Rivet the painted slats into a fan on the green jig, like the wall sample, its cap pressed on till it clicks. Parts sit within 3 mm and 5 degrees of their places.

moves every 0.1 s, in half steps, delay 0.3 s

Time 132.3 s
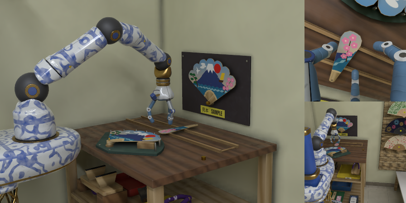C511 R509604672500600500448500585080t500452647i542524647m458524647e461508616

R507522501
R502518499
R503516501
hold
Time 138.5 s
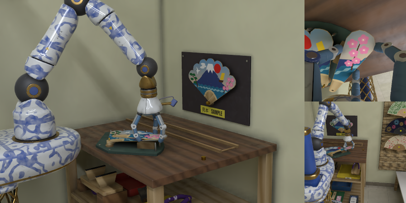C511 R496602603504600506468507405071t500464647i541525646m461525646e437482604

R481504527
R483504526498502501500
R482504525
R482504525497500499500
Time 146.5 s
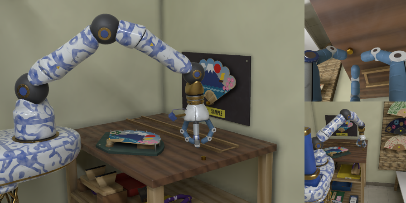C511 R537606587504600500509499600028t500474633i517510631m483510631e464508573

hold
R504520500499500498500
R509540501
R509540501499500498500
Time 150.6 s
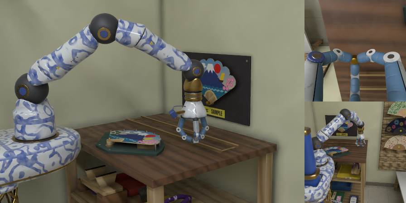C511 R531603590500600500491500600011t500485632i511506632m489506632e462505573

R406488545501496502500i491493493m508495494
R406490545501496502500t500508495m509494493
R406494545501496502500i490493493
R407498547501496502500
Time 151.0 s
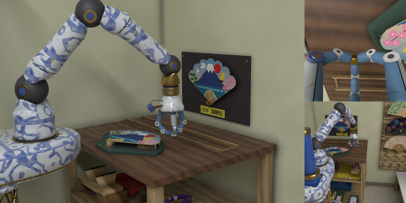C511 R512600600501600500488500599011t500485632i511506632m489506632e451492576

R405502547501496502500
R407504547499496503500
R407508547501496502500
R407514547501496502500
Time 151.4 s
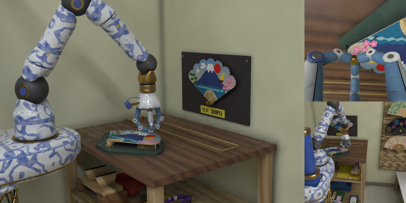C511 R491599609501600500486501599010t500485632i511506632m489506632e439482581

R410516543501496502500
R413516542501496502500
R429514533
R450510525501498502500
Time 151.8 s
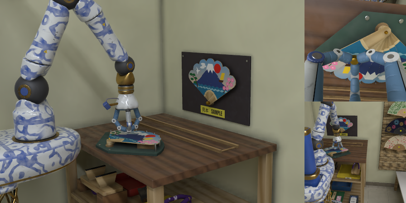C511 R471602619501600499483501599010t500485632i511506632m489506632e430477588

R475506512
Rt500505497i494495495m506496496
R500500500
R500500500501500502500
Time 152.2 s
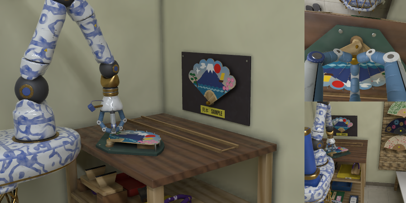C511 R457605626501600499481501598010t500485632i511506632m489506632e426475593

hold
hold
R493506494t500507496i492494494m507495494
R485512489t500510494i487491490m512492491
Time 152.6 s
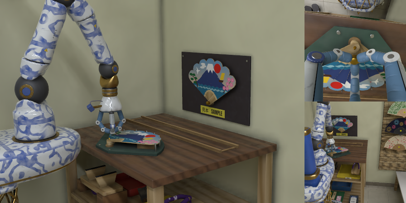C511 R457605626500600500481500598011t500485632i511506632m489506632e426475593

R487514490t500511493i486491489m513492490
R493512494
R497510499m513492489
R500510500
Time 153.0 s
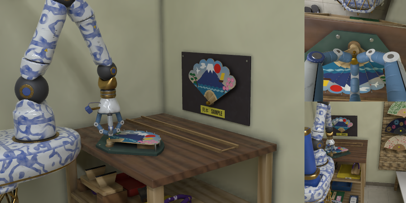C511 R455607625500600500481500598010t500485632i511506632m489505632e426475593

R502510499
R500510500
R500512500
R500514500
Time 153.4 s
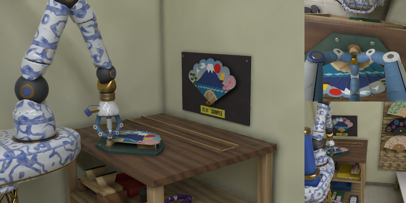C511 R455609624500600500481500598010t500485632i511506632m489505632e428476594

R499516498t500512493i485490488m514492489
R499518498t500513492i483489487m516491488
R500518500t500514491i480489483m519490485
Rt500515491m519490484
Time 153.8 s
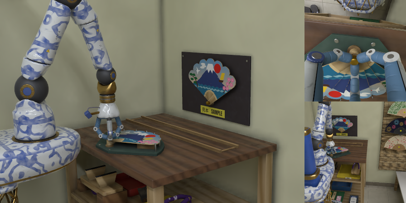C511 R455611624500600500481500598010t500485631i511506632m489505631e430477594

Rm519490485
hold
hold
hold
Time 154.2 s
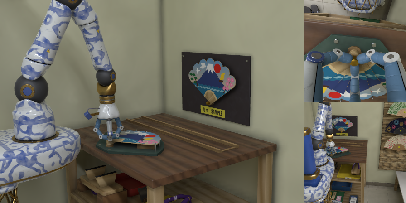C511 R455611624501600500481500598010t500486630i510506630m489506630e431477595

hold
hold
hold
hold
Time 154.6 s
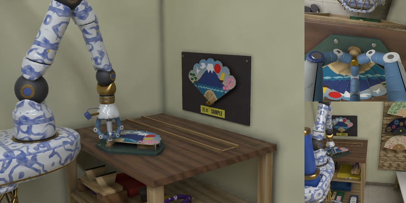C511 R455611624501600500481500598010t500486630i509506630m489506630e430477595

R500508500
R500502500
R500498500
R500494500
R500494500
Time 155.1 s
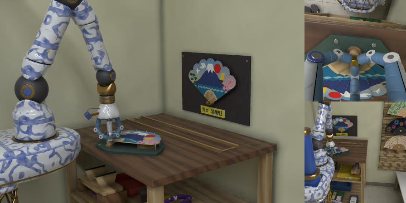C511 R455611624501600500481500598009t500486630i509507630m489506630e430477595

Rt500511493i485489487m516492488
Rt500510494i487490489m514493489
hold
hold
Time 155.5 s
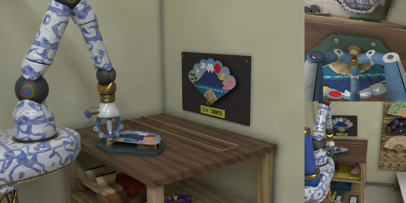C511 R455610624500600500481500598009t500486631i509507631m489506631e429477594

R500502500
R500506500
hold
hold
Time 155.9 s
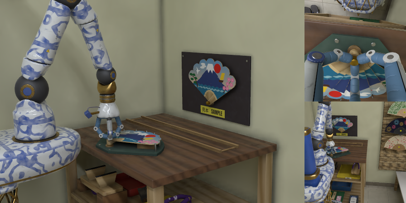C511 R455610624500600500481500598010t500486631i509507631m489506631e429477594

Rt500511493i486490487m515492488
Rt500513492i484489486m517491486
R500502500t500514491i482488484m519490485e495498515
Rt500515490i481487482m520489483e491496525
Rt500510494i487491490m514493490
R500500500t500502499i496498498m504498498
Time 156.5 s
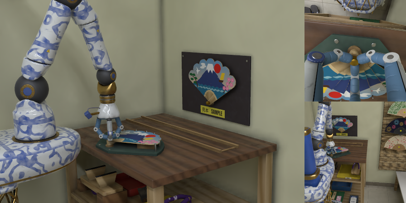C511 R455611624500600500481500598010t500486631i509507631m489506631e430477594

Rt500499500i501500500m499500500
R500498500t500499500i501500500m499501500
R500498500t500498500i501501500m499501500
R500494500t500498500i502501500m498501500
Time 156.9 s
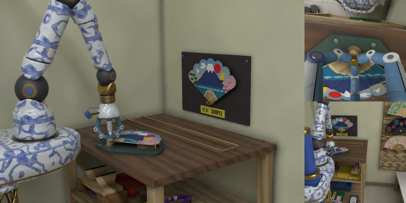C511 R455611624500600500481500598010t500485631i509507632m488506631e429476597

R500486500t500493500i508504500m494504500
R500468500t500487502i513507500m489507500
R499446498499500498500t500485504i516508503m486509503
R498424496504500494500t500486508i516508509m485509509
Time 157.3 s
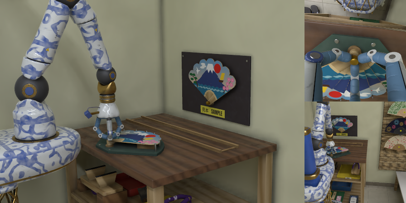C511 R455610624500600500481500598015t500482632i511508632m486507632e428476597

R496410495507502491500
R495402493508504488500i506503505m494504505
R493396494510502487500e351496494
R493396494510502487500t500497502
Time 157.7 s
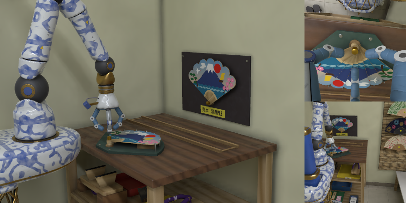C511 R455599624502600501481499598049t500466636i528517636m472516636e415472594

R495404493510502487500t500499500
R498426494507502491500t500501499
R498452496505502496500
R499476498t500499500
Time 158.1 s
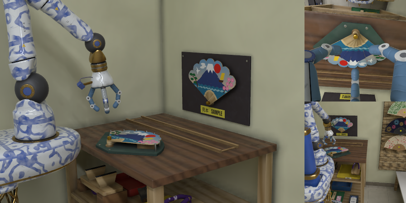C511 R453577623512599508483494598061t500462641i533519641m466519640e383470593

R499494498500500500500
R500500500t500499501
hold
hold
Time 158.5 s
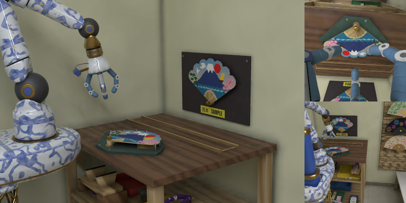C511 R453566622517598512484491598061t500462640i533519641m466519640e372473591

hold
hold
hold
hold
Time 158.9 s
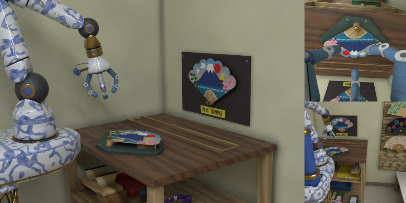C511 R453566622517598512484491598062t500461641i533519641m466519640e371473591

hold
hold
hold
hold
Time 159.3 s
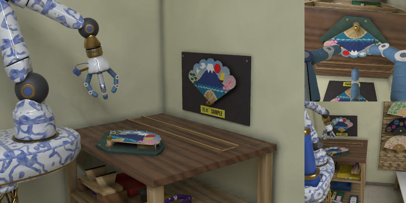C511 R453566622517598512484491598062t500461641i533519641m466519640e372473591

done
